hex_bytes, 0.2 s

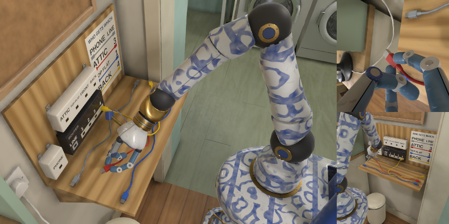R -165 724 466, -61 65 -46, 50 76 41, 20, tips 0 28 100, 13 2 144, -12 3 144. Base. Camera 827, 0 73 68, 100 0 0

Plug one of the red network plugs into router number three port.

97C8777417FB9E79A5F76800800800800800800800800800800800800
